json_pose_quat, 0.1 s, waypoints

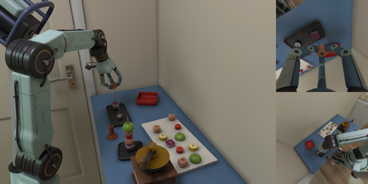R 378 219 156, 30 10 -95, 90 31 32, 27, tips 0 -23 147, 18 10 146, -19 10 147. Base. Camera -15 -738 605, 43 79 -44, 86 -51 -5
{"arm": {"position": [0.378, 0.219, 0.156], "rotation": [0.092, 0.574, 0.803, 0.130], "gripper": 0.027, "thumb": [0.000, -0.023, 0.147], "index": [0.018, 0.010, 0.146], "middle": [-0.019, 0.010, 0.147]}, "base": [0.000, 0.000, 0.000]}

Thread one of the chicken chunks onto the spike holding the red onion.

{"arm": {"position": [0.378, 0.220, 0.121], "rotation": [0.117, 0.570, 0.797, 0.163], "gripper": 0.013, "thumb": [0.000, -0.019, 0.145], "index": [0.015, 0.007, 0.145], "middle": [-0.013, 0.005, 0.144]}}
